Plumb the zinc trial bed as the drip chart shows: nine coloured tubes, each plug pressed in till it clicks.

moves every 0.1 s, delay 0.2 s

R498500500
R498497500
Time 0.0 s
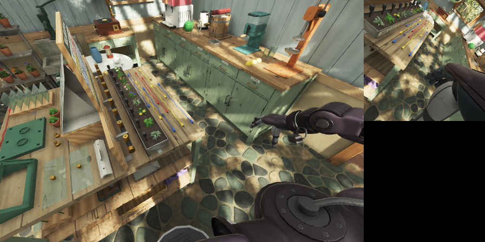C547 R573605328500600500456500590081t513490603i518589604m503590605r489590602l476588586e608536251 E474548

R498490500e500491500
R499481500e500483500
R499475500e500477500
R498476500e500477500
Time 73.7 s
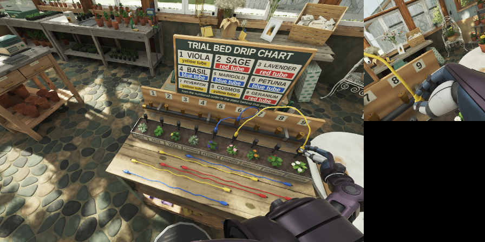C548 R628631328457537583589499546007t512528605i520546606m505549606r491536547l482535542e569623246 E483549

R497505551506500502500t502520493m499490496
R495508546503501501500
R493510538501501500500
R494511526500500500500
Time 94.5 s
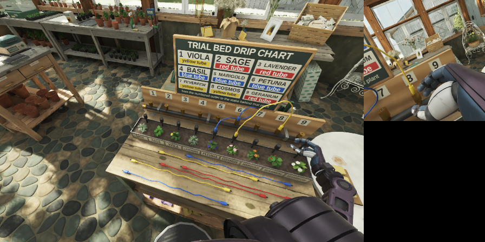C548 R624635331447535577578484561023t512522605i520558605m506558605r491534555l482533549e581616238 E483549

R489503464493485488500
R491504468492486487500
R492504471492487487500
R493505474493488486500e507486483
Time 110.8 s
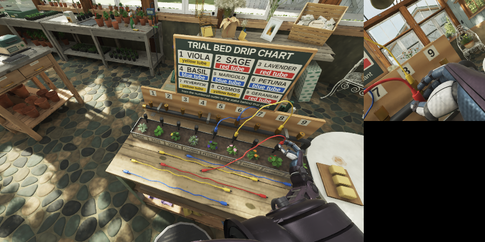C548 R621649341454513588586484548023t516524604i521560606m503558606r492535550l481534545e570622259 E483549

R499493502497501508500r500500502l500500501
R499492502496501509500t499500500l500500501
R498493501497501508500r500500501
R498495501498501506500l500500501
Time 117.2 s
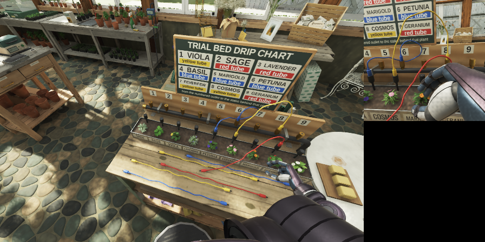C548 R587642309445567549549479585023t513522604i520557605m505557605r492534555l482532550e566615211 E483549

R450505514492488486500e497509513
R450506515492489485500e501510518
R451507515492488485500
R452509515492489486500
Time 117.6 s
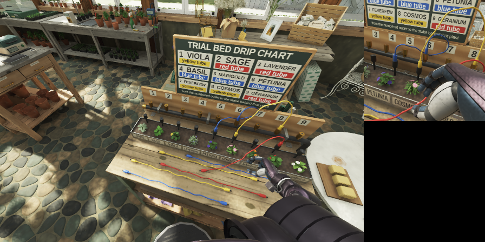C548 R568644313453582533531481593023t513522604i520557605m505557605r492534555l482532550e568614212 E483549

R452510515492489486500
R452513515492489485500
R455517514492488485500
R461522513493489486500
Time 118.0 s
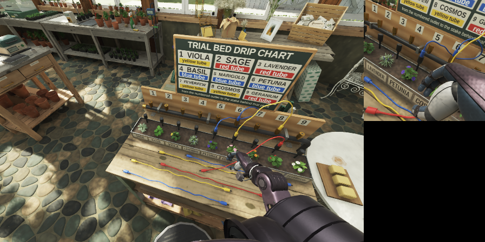C548 R549648318466593517513487598023t513522604i520557605m505557605r492534555l482532550e565620222 E483549

R470527510493490488500
R478530507494491490500e500503522
R487527504496494493500e506500514
R494522502498497496500e505499506
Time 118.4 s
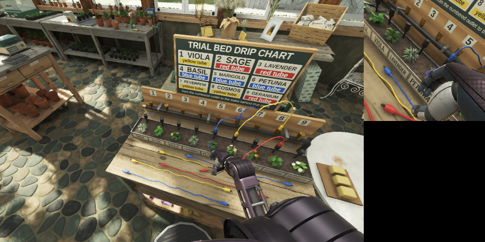C548 R535657323483599503496496600023t513522604i520557605m505557605r492534555l482532550e559626234 E483549

R498512500
hold
hold
R499500500
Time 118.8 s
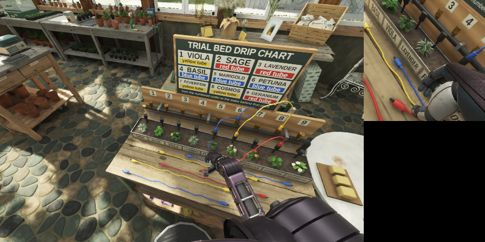C548 R532666324490599498490501600023t513522604i520557605m505557605r492534555l482532550e560626238 E483549

hold
R497505500t500501500
R494514498t500507499i500497499m500497499r500500499l501501499
R492521498501500500500t500501500i500499500m500499500r500499500l501500500
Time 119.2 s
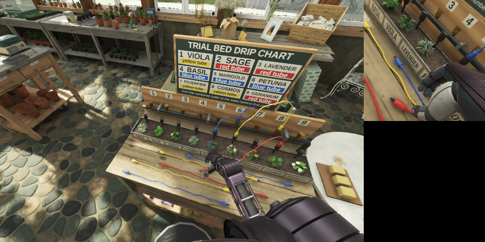C548 R532666323489599499490500600023t513522604i520557605m505557605r492534555l482532550e560626238 E483549

R493525498t501506499i500497500m500497500r500500499l500500499
R495523499t500500501i500501500m500500501r500500501l500500501
R496519499t501506499i500497499m500497499r500501499l500500499e500501501
R498514500t500499500i500499500m500499500r500500501l500500501e504500503
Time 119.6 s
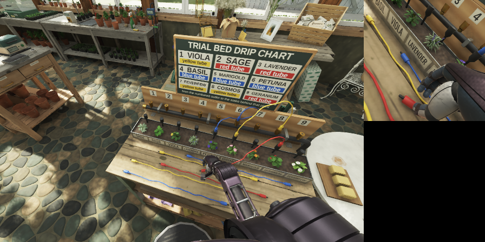C548 R530673323489599499490500600017t513525604i520556605m505555605r492533555l482533549e558627237 E483549

R499511500t500497501m500501501e506499504
R498508500t499496501e505499503
Rm500501500
hold
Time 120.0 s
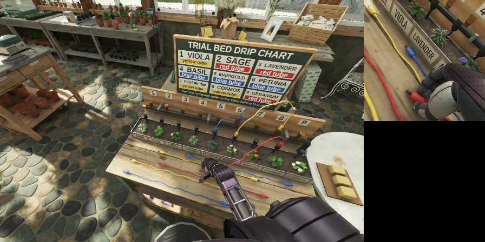C548 R529680323489599499490500600016t513526604i520554605m505554605r492534556l482533550e558627237 E483549

hold
Rt500505500i500497500m500496500
hold
Rt500505500i500496500m500496500
Rt500499500i500496500m500501500
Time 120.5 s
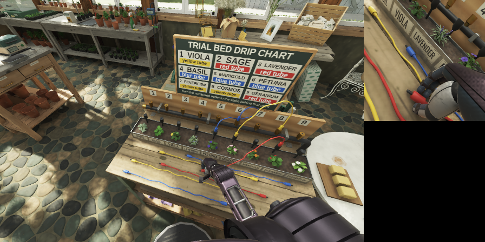C548 R529680323489599500490499600017t513525604i520554605m505554605r492534556l482533550e559627238 E483549

Rt501506498i500499499m500498499r500500499
Rt501513496i499497499m500495498r500500498l501500498
Rt502518494i499495498m500493497r500500497
Rt502516494i499493497l501500498
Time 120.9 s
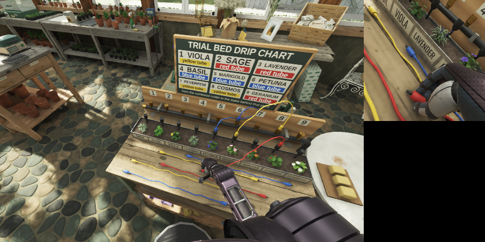C548 R529680323489599500490499600012t512527605i520551605m505552605r492534556l482533550e559627238 E483549

Ri499492497m500492497r500500498l501500498
Rt501514495r500500498
Rr500500498l500500498
hold
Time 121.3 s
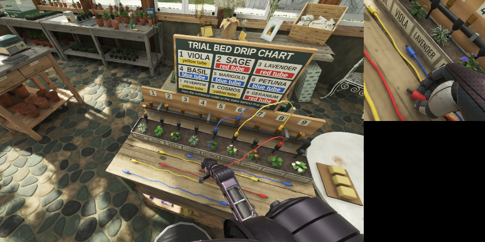C548 R529680323489599499490499600009t513530604i520552605m505552605r492534553l483533548e559627238 E483549

Ri498493498m499492497r500500498l500500498
R499499500
R499491500500499498500r500500498l500501498
R499482500501499496500
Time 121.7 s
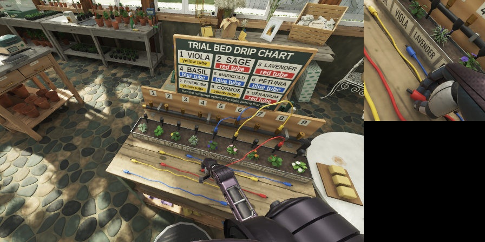C548 R529680323489599499490499600009t513530604i520551605m506551605r492533551l482533546e559627238 E483549

R498473500504498492500
R497469499506496489500r500501499l500501499
R496467499507495485500
R497469499507495484500
